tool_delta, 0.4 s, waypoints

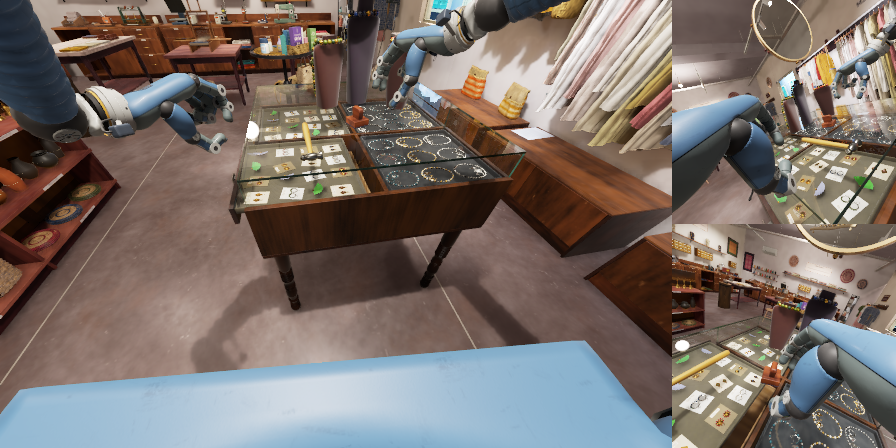R 168 228 824, -37 92 16, -33 -29 90, 78, tips 27 23 198, 41 127 200, 11 127 200, -19 64 107. L -302 267 623, 43 77 47, -22 60 -77, 20, tips 29 -43 176, 31 -106 178, 11 -70 120, -18 -64 107. Camera 513, 0 72 70, 100 0 0

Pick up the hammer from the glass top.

R513548521507480490501t500500500i500500500m500500500r500500500 L535467532486491537499t500499500i500501500m500500501r500500500
